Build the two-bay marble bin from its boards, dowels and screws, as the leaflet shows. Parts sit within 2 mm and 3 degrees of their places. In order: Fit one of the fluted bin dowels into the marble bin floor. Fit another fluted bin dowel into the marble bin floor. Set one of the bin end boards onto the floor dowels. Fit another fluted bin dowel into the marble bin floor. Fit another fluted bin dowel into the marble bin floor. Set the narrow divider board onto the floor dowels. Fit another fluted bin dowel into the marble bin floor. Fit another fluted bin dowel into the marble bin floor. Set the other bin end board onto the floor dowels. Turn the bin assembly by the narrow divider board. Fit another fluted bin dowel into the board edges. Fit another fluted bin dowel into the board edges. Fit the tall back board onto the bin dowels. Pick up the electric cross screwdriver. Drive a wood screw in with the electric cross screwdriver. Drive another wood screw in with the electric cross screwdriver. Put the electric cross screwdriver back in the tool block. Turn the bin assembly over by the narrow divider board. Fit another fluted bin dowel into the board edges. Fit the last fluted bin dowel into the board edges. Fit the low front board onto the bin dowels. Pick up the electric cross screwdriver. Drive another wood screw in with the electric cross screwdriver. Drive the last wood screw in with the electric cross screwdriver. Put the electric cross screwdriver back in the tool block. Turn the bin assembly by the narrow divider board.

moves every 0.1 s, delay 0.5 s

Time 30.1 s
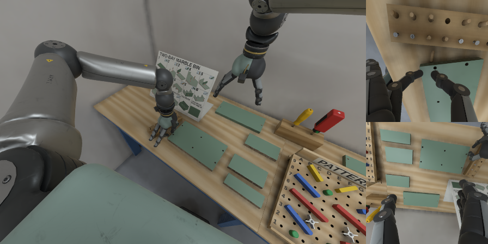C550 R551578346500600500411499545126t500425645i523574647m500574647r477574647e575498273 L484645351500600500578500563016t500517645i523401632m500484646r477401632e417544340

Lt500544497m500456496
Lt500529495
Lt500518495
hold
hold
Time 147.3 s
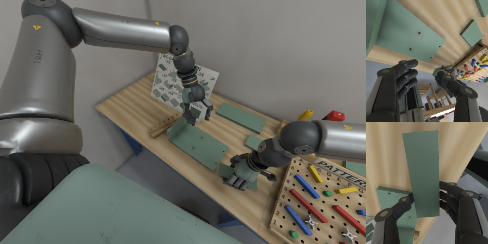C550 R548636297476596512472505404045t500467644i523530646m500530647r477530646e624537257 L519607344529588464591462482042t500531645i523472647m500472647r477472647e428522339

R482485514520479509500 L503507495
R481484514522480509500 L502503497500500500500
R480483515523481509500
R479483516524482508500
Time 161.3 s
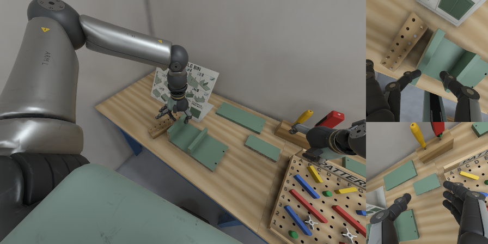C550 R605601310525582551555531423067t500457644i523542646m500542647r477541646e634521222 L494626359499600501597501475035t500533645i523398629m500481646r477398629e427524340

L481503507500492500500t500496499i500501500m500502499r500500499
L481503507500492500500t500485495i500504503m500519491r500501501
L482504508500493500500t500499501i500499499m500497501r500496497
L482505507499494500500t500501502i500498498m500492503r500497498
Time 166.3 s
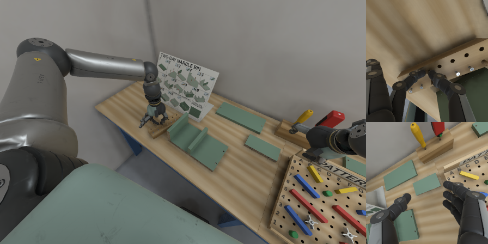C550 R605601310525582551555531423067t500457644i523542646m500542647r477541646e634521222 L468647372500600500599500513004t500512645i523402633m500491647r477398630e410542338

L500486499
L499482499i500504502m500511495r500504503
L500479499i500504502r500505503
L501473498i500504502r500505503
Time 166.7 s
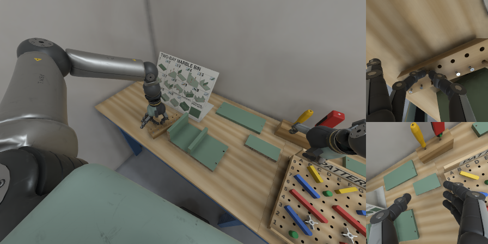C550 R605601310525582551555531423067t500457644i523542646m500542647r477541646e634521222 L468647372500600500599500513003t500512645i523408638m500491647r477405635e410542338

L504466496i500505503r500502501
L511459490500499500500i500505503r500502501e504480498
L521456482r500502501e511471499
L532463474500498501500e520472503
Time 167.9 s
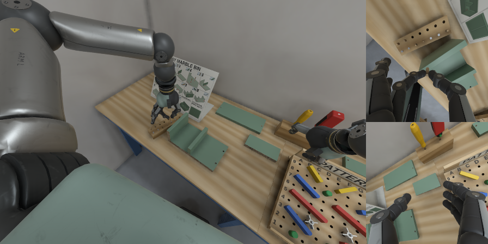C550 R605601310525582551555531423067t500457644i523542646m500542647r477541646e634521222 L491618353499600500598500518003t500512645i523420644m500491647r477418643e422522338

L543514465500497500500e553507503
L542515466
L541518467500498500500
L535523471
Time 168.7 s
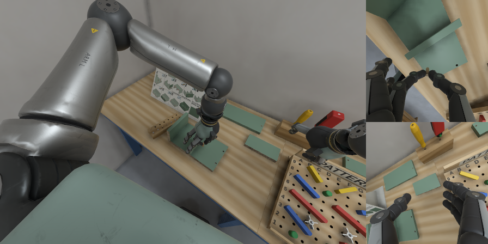C550 R605601310525582551555531423067t500457644i523542646m500542647r477541646e634521222 L526629324499600500597501524003t500512645i523422644m500491647r477422645e459525342

hold
hold
hold
hold
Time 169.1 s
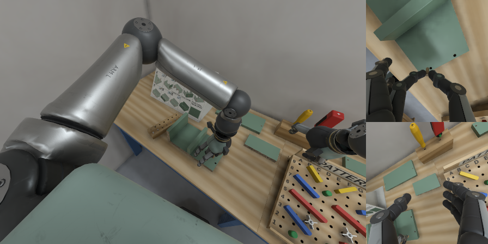C550 R605601310525582551555531423067t500457644i523542646m500542647r477541646e634521222 L536641316499600500597501525003t500512645i523422644m500491647r477422645e475534341

L498500500
hold
L498499500
L498499500
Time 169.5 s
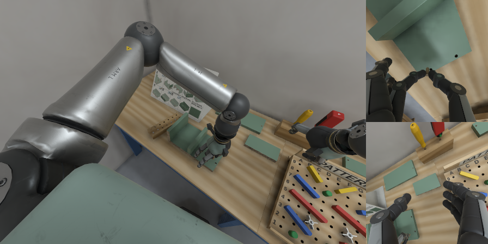C550 R605601310525582551555531423067t500457644i523542646m500542647r477541646e634521222 L536641316500600500597500525003t500512645i523422644m500491647r477422645e475535341

hold
hold
L503502496
L507504492
L509505490
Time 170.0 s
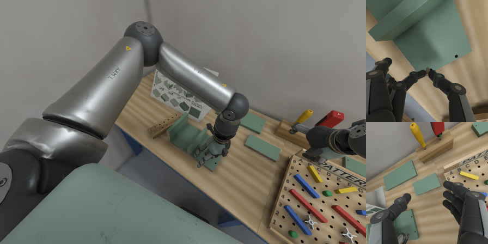C550 R605601310525582551555531423067t500457644i523542646m500542647r477541646e634521222 L536641316500600500597500525003t500512645i523422644m500491647r477422645e475535341

L508504491
L504503495
L501502498
hold
L498500500
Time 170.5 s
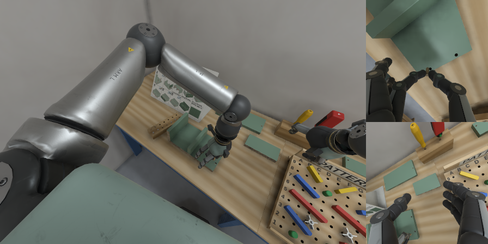C550 R605601310525582551555531423067t500457644i523542646m500542647r477541646e634521222 L538643314500600500597500525003t500512645i523422644m500491647r477422645e479536340

hold
hold
hold
L499501500
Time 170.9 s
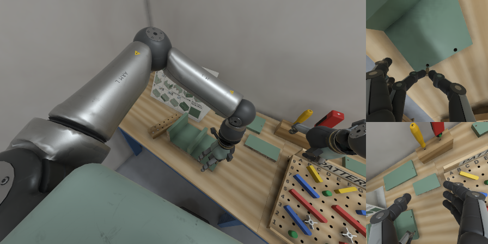C550 R605601310525582551555531423067t500457644i523542646m500542647r477541646e634521222 L540644312500600500597500525003t500512645i523422644m500491647r477422645e481537339

L498503501
L498504501
L498503500
L499502499
L499502499
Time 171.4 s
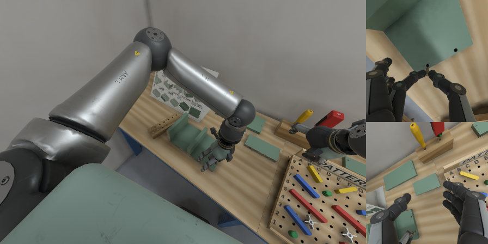C550 R605601310525582551555531423067t500457644i523542646m500542647r477541646e634521222 L540644312500600500597500525003t500512645i523422644m500491647r477422645e480537340

L499502500
L499502500
hold
L499501500
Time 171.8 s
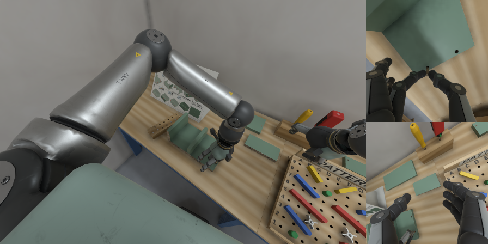C550 R605601310525582551555531423067t500457644i523542646m500542647r477541646e634521222 L540646313500600500597500525003t500512645i523422644m500491647r477422645e481538340

L499502500
L499502499
L499502499
L499503499
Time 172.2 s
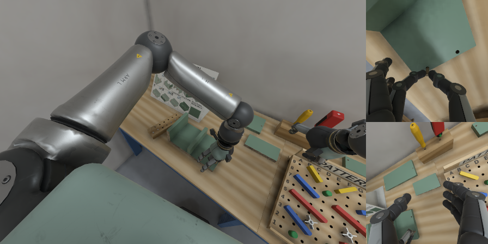C550 R605601310525582551555531423067t500457644i523542646m500542647r477541646e634521222 L540647313500600500597500525003t500512645i523422644m500491647r477422645e481539340

L499499500
hold
L499499499
hold
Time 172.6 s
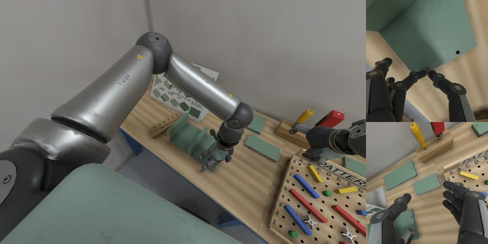C550 R605601310525582551555531423067t500457644i523542646m500542647r477541646e634521222 L540648313500600500597500525003t500512645i523422644m500491647r477422645e481540340

hold
hold
Li500500501m500510496r500501500
Lt500497499m500505499
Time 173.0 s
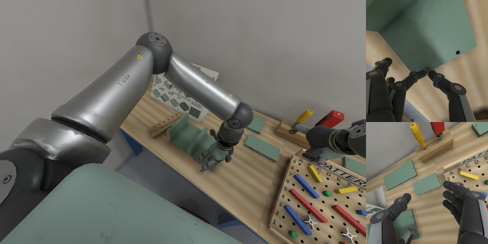C550 R605601310525582551555531423067t500457644i523542646m500542647r477541646e634521222 L540648313500600500597500525003t500512645i523422644m500491647r477422645e481540340

L499500499500501500500t500501500i500501500m500501500r500499500
Li500501500m500499500r500499500
L498499499500499500500t500501500
L498495499t500501500m500499499
L497490499t500502499i500498499m500498499r500499499
L494489499t500505500i500495498m500495500r500496498
L491491497t500504500i500485492m500495500r500487492
L490494496i500483491r500486492
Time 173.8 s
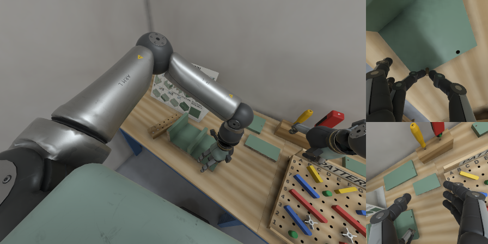C550 R605601310525582551555531423067t500457644i523542646m500542647r477541646e634521222 L540648313500600500597500525006t500513645i523423645m500489647r477421645e481540340

L490497496i500484490r500484490
L493499498i500488491r500488492
L496501499r500491493
L498502500i500495496r500495495
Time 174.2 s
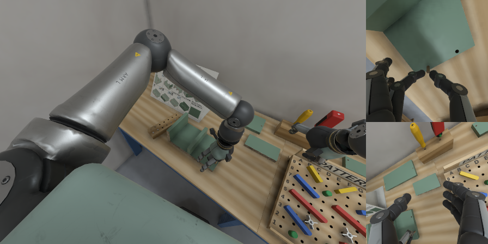C550 R605601310525582551555531423067t500457644i523542646m500542647r477541646e634521222 L539645313500600500597500526009t500515645i523421644m500488647r477421645e480538340

L499504500i500497497
L499504499r500497497
L499505499r500498498
L498507499
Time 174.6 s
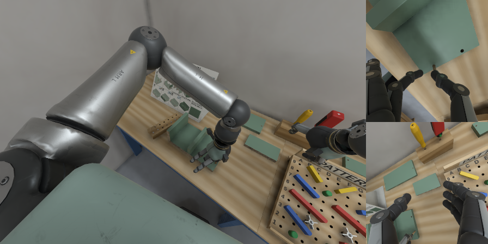C550 R605601310525582551555531423067t500457644i523542646m500542647r477541646e634521222 L536644311500600500597500526016t500517645i523402633m500484647r477402633e477537341

L498508499
L497509499t500502501
L497510499t500503501r500497498
L497511498t500504501
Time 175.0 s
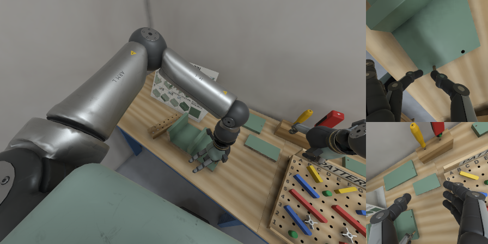C550 R605601310525582551555531423067t500457644i523542646m500542647r477541646e634521222 L536645312500600501597500526015t500517645i523398630m500484647r477401632e477538341

L496511498t500505502r500496496
L496510498r500497497
Lt500507504
hold
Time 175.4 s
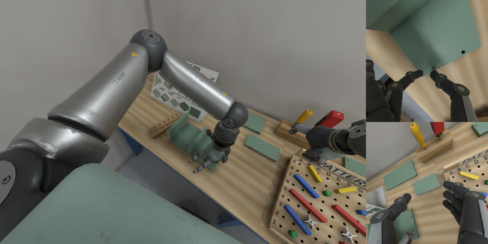C550 R605601310525582551555531423067t500457644i523542646m500542647r477541646e634521222 L536647312501600501597499526014t500515644i523398629m500484647r477402633e477539341

Lt500508505
L495507498t500510505m500498500
L495495499t500512505
L494480501499501502500t500512505
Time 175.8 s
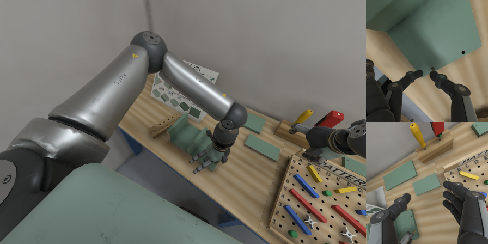C550 R605601310525582551555531423067t500457644i523542646m500542647r477541646e634521222 L537647312502600501597498526013t500514642i523398629m500484647r477398630e478540342

L486466512499502501500t500505502
L474460522500503500500t500497499
L464468532500504500500t500495498e454476504
L459480538499505500500t500495498e449483503
L457489540499506500500t500497498
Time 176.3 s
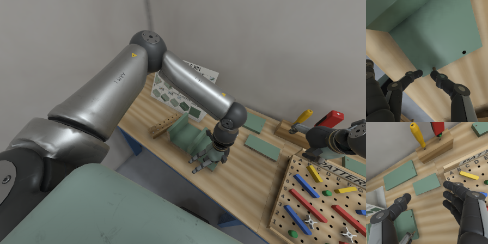C550 R605601310525582551555531423067t500457644i523542646m500542647r477541646e634521222 L535645312500600500597499526021t500522646i523398629m500483647r477398629e476537341

L457492541500506500500
L457494541500506500500
L456495542500506500500
L455497542500506500500e460500493
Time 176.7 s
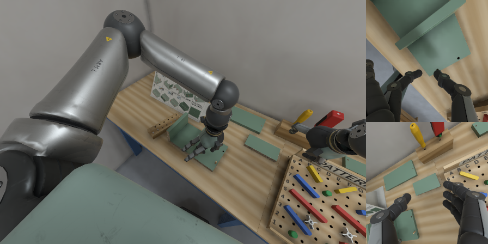C550 R605601310525582551555531423067t500457644i523542646m500542647r477541646e634521222 L524631323500600500598500521022t500522646i523398629m500482647r477398629e456527343

L456499541500505500500e466500492
L458503540500505500500
L460508540501505500500
L465517534501504500500
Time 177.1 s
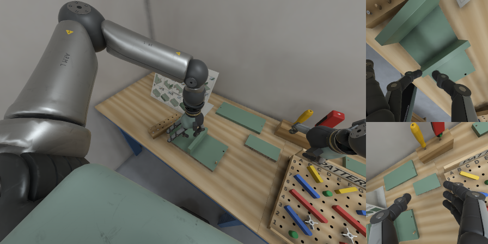C550 R605601310525582551555531423067t500457644i523542646m500542647r477541646e634521221 L506628342500600500599500512020t500519645i523398629m500482647r477398629e435526342

L474525525501503500500
L485525514
L494519504500501501500e500515504
L500509500e500511503
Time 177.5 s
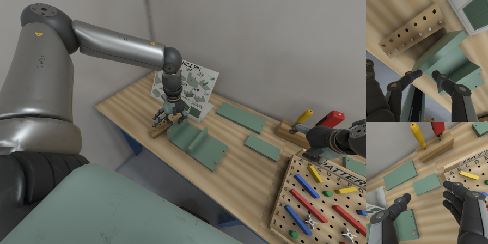C550 R605601310525582551555531423067t500457644i523542646m500542647r477541646e634521222 L490628358501600499600499505020t500519645i523398629m500482647r477398629e423527340

L501502499
L500499499501500500500
hold
hold
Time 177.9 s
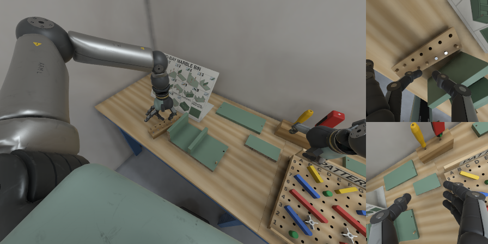C550 R605601310525582551555531423067t500457644i523542646m500542647r477541646e634521221 L478638370500600500600500500020t500519645i523398629m500482647r477398629e418534340

hold
hold
L501499498
hold
